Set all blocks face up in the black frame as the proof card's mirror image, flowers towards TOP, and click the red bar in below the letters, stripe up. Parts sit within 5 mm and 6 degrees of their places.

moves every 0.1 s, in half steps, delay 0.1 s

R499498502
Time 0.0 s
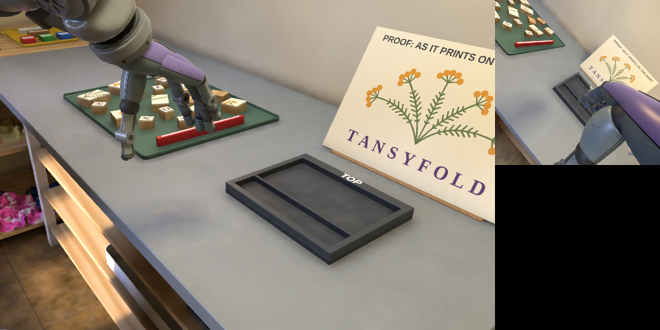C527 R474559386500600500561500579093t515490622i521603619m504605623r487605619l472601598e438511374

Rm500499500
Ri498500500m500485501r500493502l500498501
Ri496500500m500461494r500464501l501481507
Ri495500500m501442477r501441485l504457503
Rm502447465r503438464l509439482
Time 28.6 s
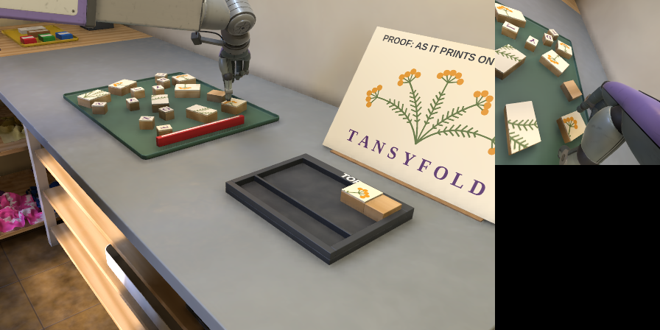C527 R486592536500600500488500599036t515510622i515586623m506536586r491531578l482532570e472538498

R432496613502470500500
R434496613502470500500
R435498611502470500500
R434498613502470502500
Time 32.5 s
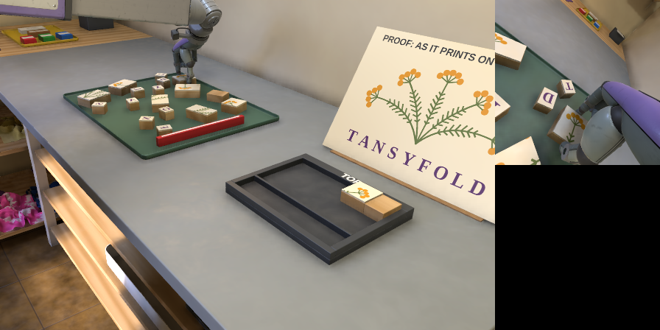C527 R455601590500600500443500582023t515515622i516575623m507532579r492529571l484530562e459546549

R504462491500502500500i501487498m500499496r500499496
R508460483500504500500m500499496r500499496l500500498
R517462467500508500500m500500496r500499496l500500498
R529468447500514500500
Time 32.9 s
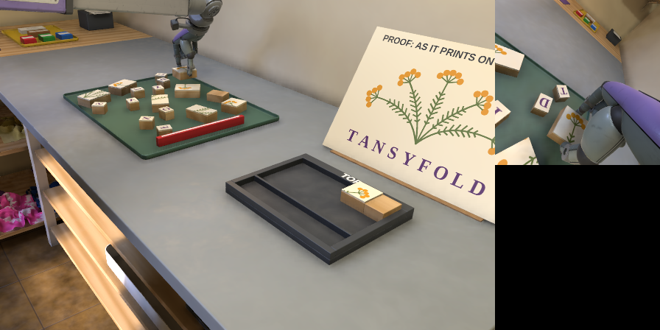C527 R457594586500600500445500584023t515515622i515575623m507531574r492528568l483530558e460539545

R543472421500522500500t501512498m500501498r500500497l500501499
R552476403500528500500m500501498r500500497
R560484388500530500500
R562492384500530500500
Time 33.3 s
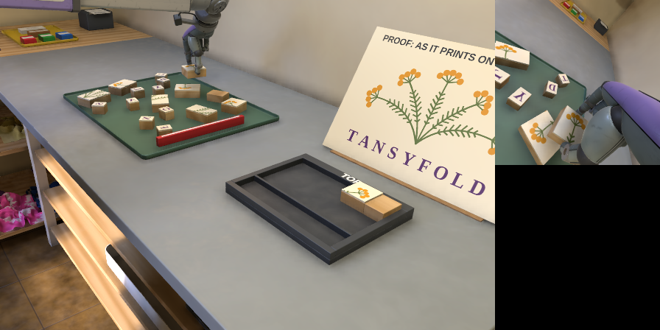C527 R467589568500600500462500592023t515515622i515575623m507532571r492528565l483531557e464535525

R563498382500532500500
R565498383500534500500
R563498382498532500500
R565498381498532500500
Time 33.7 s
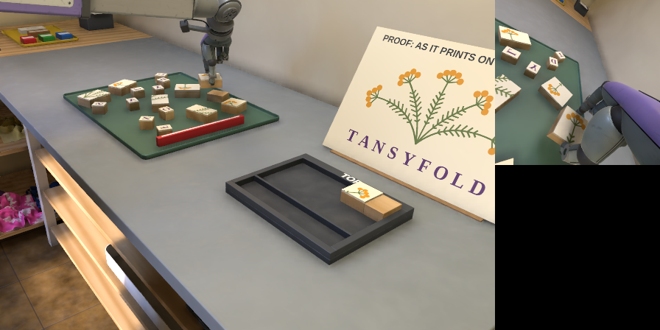C527 R481589544499600501484499599023t515515622i515575623m507532571r492528565l483531557e470535501

R565498381498532500500
R565498381498534500500
R562498384498532500500
R563498382498532498500
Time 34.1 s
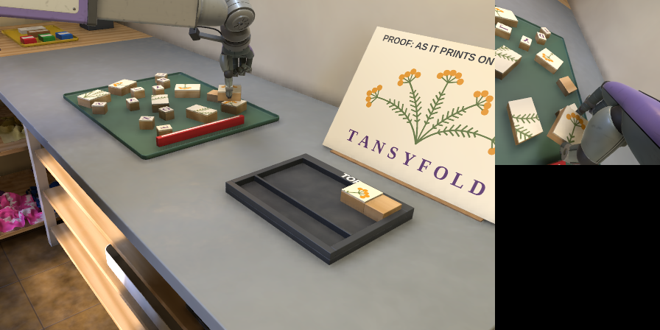C527 R494589519499600500508500600023t515515622i515575623m507532571r492528565l483531557e475535479

R565498383498532498500
R565498381498534500500
R564498385498534500500
R565498383498534500500
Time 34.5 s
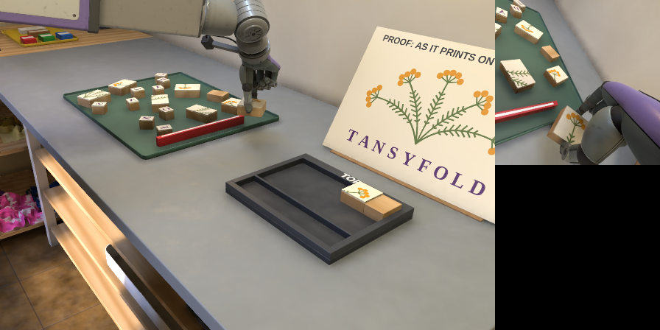C527 R508589495499600500531500595023t515515622i515575623m507532571r492528565l483531557e480535459

R565498383498532500500
R565498381500532498500
R565498381500534498500
R565498381498534500500
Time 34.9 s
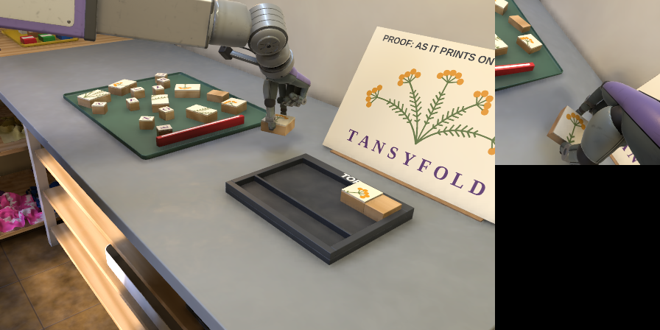C527 R521589470499600501553499585023t515515622i515575623m507532571r492528565l483531557e485535439

R567498383498532500500
R564498386498532500500
R558498395498530500500
R551500408498526500500
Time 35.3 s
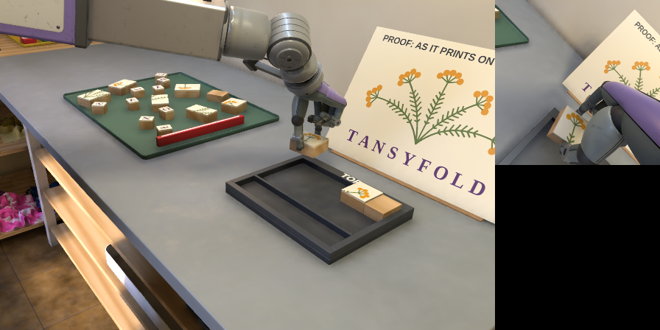C527 R534589447499600501571500571023t515515622i515575623m507532571r492528565l483531557e493535423

R539506430498520498500
R529512449498514498500
R519514467498510500500
R510512480498506500500
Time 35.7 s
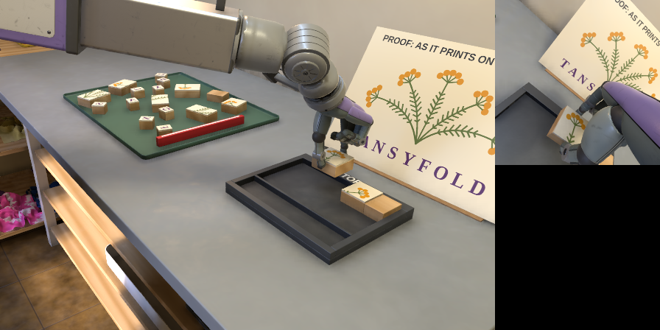C527 R541592435499600500578500562023t515515622i515575623m507532571r492528565l483531557e497537415

R504506493
hold
hold
R498498500
hold
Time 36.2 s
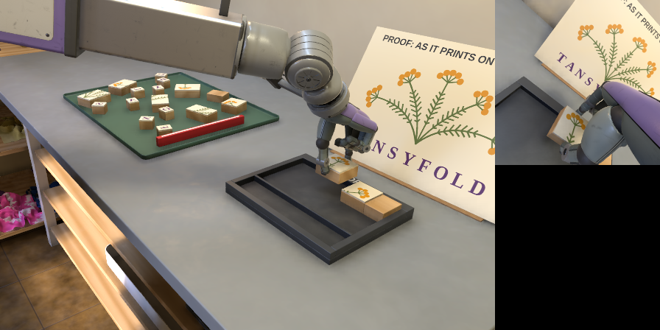C527 R541593434500600500579500561023t515515622i515575623m507532571r492528565l483531557e497538414

hold
R498498500
R496500501
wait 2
Rt502513498i501488499m500500499r500501498
hold
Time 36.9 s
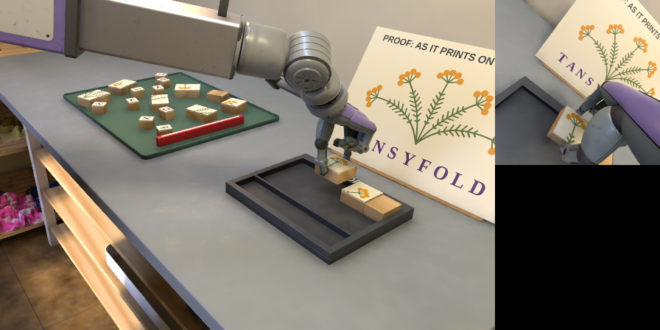C527 R541593434500600500579500561023t515515622i515575623m507532571r492528565l483531557e497538414

R502502500502500500500
R504510501504502503500
R504520501
R502526500
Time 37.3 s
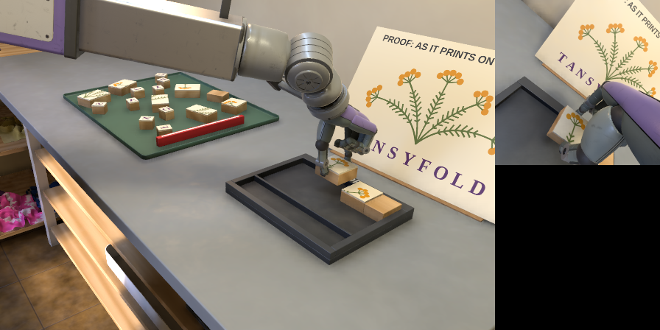C527 R542595435498600501579501561023t516515622i515575623m507532570r492529564l483531556e498540414

R500526500
R500520500
R502514498
R507508497
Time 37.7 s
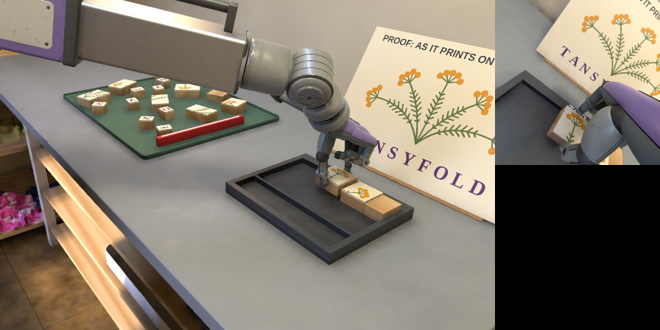C527 R542600435498600501580501561023t516515622i515575623m507532570r492529564l483531556e499544414

R509502498t500507499i500494500r500500499
Rt499500500i500501500r499500500l499500500
R502498500t500499500r499500500l499500500
Rr500500499l501500500
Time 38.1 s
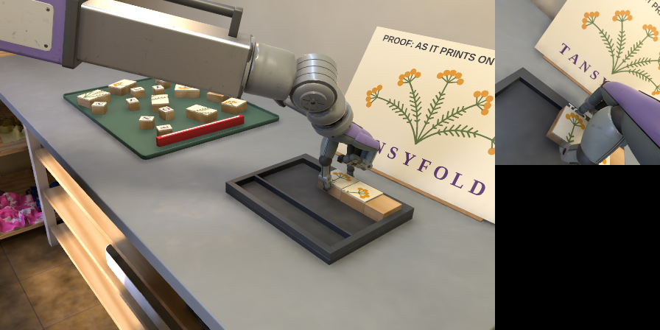C527 R544601434498600501580501561026t516514622i515576623m507532570r492529564l482531556e500545414

Rt500499500i500501500r501500500l501500500
Ri500502500
Rt500496500i500505500m500500501r500500501l500500501
Rt499493499i500509499m500500503r499501506l500500506
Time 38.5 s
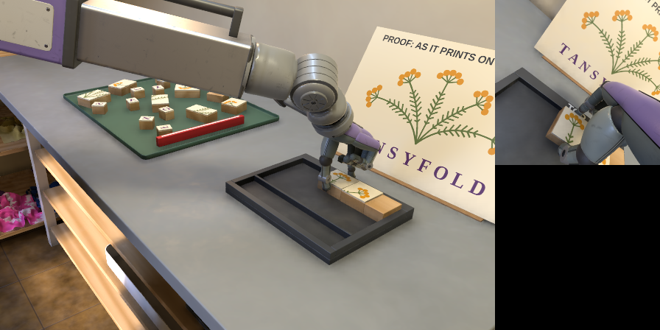C527 R544601434498600501580501561028t516512622i515578623m507532570r493529564l483531556e500545414

Rm500502511l500499507
R498494500t499498500m500502509l500500506
R498486500t500502500i500501500m499503509r499501507l500501508
R497478504t500504500m499502508r499502507l500502507
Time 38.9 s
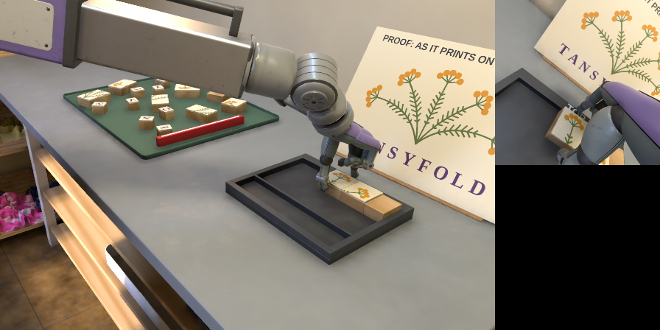C527 R544600434498600501580501561038t515507622i515586623m507534580r492530572l482531564e500544414

R494470509500498500500m499502507
R487468526500496500500
R476468546500496500500m500501502r500500501l500501502
R465476570500494500500
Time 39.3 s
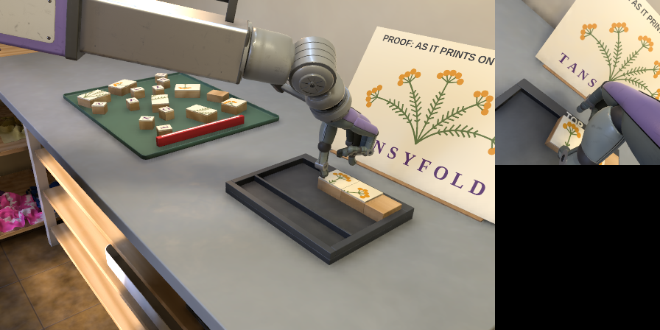C527 R541594440498600501578501562036t515510622i515586623m506536586r491532578l482532569e498539418

R456488587500490500500
R451496600500488500500l500500501
R448498606500490500500l500500501
R445498611500490500500
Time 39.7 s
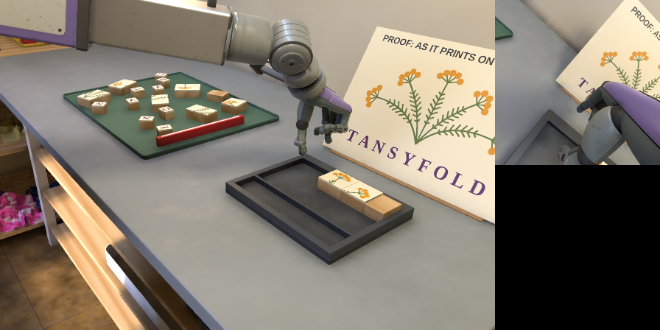C527 R532592460499600500574501568036t515510622i515585623m506536587r491531579l482532570e490537434

R445498609502488500500
R444498613502488498500
R445500609500488498500
R445500611500488500500
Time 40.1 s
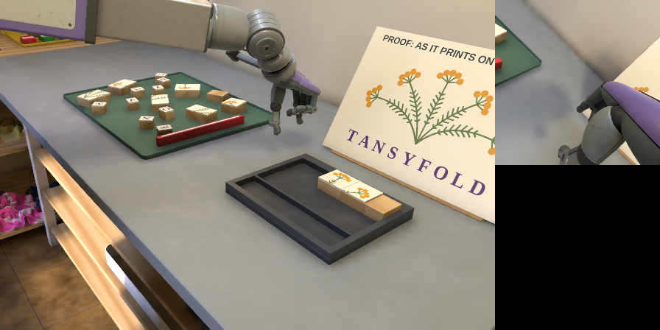C527 R520592483499600500568500573036t515510622i515585623m506536587r491531579l482532570e481537453

R445498609502488500500
R445498611502488500500
R445498611502488500500
R447498610502488500500
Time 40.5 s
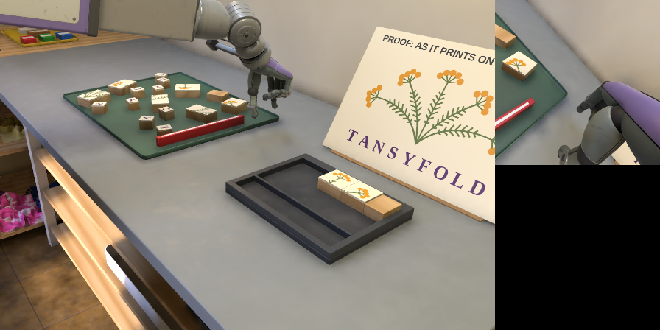C527 R509592507499600500561501579036t515510622i515585623m506536587r491531579l482532570e473537471

R447496608500490500500
R449498602500490500500
R453498592502490500500
R462504576502492498500
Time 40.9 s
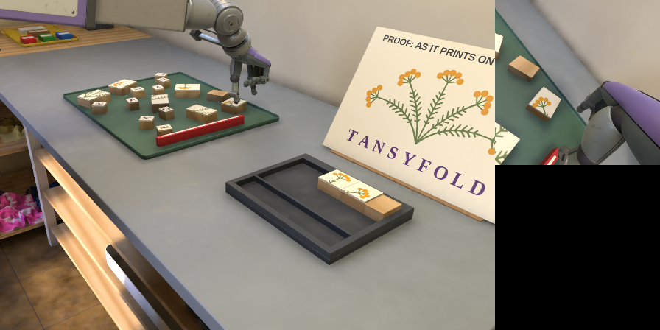C527 R499592528500600499555501583036t515510622i515585623m506536587r491531579l482532570e466537489

R472512556502494498500
R480518539502496500500
R487516522
R492508511500498500500
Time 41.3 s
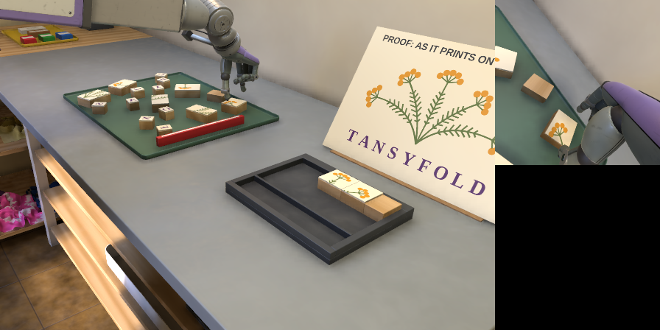C527 R494596538500600500553500585036t515510622i515585623m506536587r491531579l482532570e463540497

R498502502
hold
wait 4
R501496496
hold
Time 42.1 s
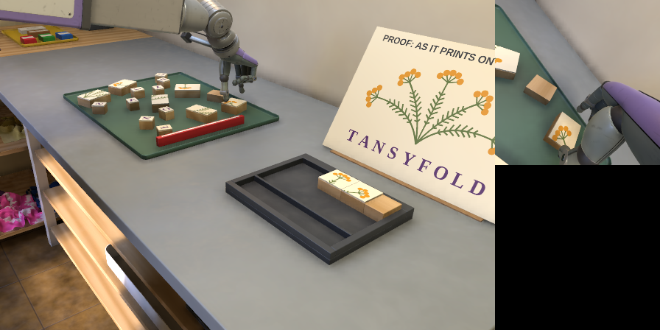C527 R494596538500600500552500585036t515510622i515585623m506536587r491531579l482532570e463541497

hold
hold
R498510498502500500500
R498520498
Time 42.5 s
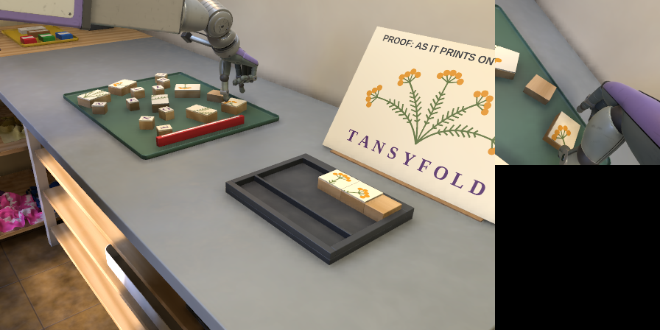C527 R494597538500600500552500585036t515510622i515585623m506536587r491531579l482532570e463541497

R498524498
R498524498i500498500
R498518498t500504500i500494500
R498512498t500507500i500491500
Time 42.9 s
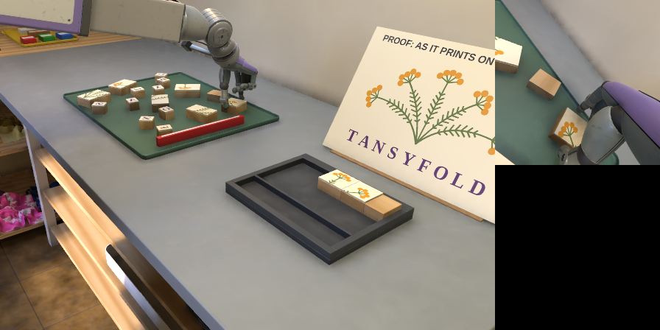C527 R494602538500600500552500585034t515511622i515583623m506536587r491531579l482532570e463546497

Rt500510500
Rt500508500i500494500
R500498498t500497500i500497500
Rt501501500i501492500m500499497r500499497l501500499
Rt501506499i501487499m500498496r500499496l502499496
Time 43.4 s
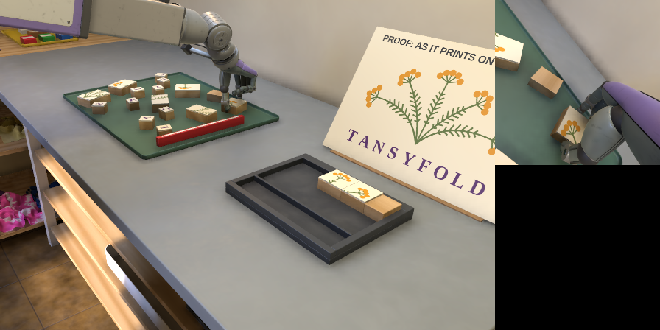C527 R494603538500600500552500585027t515515622i515578623m506536587r491531579l482532570e463546497

Rt501510498i501489499m500498496
Rt501513498i501487499m500498496r500499496l502499496
R498496498m500498496r500499496l501499496
R498490498m501499496r500499496l501499496
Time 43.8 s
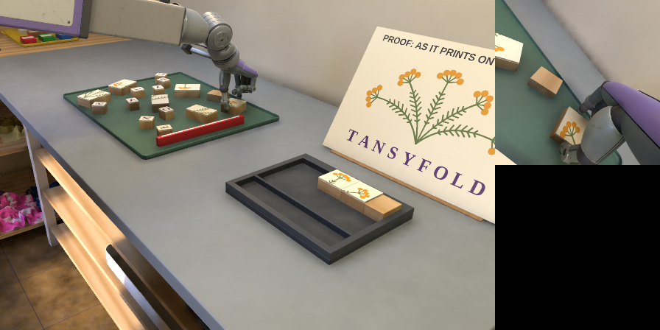C527 R494603538500600500552500585024t515515622i516575623m506534582r491530575l483531565e463546497

R500480498m501499496r500499496l501499496
R500472498t501514498m500499496r500499496l501500496
R502464492m500499496r500499496
R505460485500502500500m500499496r500499496l500500498
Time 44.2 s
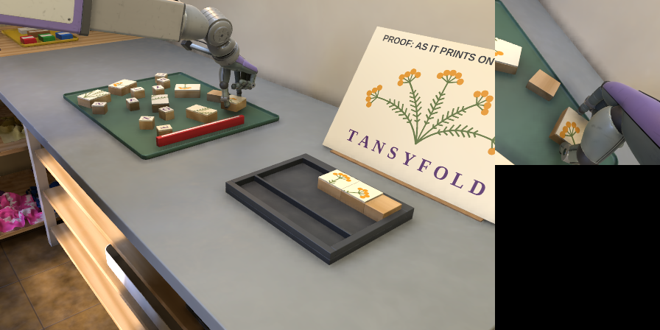C527 R494599538500600500552500585024t515515622i516575623m507533577r491529570l484530560e463542496

R513462468500504500500t501513497m500499496r500499496l500500498
R521468447500506500500
R532472423500508500500t500512498m500500497r500500496l500501499
R540474402500510500500
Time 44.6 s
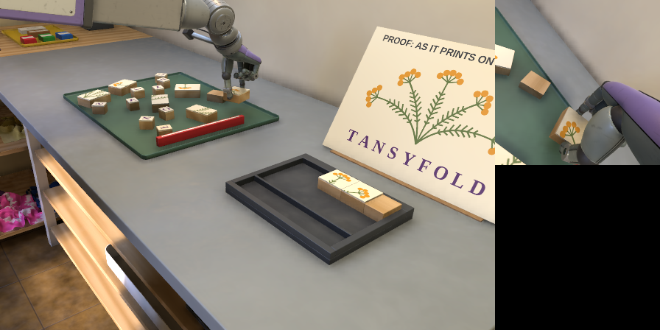C527 R497592530500600500555500583023t515516622i516575623m507532573r492528567l484530557e465536488

R545484391500512500500
R548494385500512500500t501513498m500501498r500501497
R550498384500514500500
R550498384498514500500
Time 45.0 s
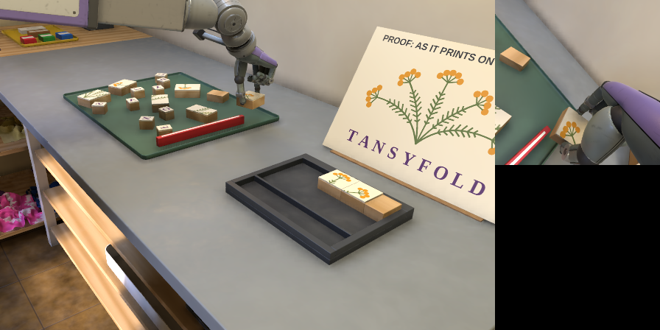C527 R507590507500600501562499579023t515515622i516575623m507532570r492529565l483531556e471535469

R548498385498514500500
R548498383500512500500
R548500383500512500500
R548500385498514500500
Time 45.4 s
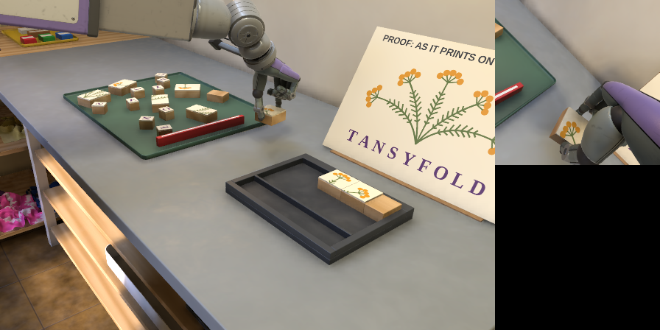C527 R517589483500600502569499572023t515515622i516575623m507533570r492529564l483531556e478535450

R548500383498514500500
R548498385498512500500
R543498397498512500500
R537500410498510500500
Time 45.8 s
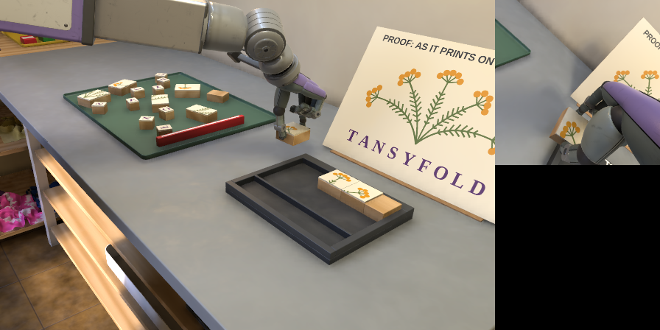C527 R527590459500600501575500566023t515515622i516575623m507533570r492529564l483531556e485535432

R528508432500508500500
R521514449500506500500
R513516466498504500500
R508514481
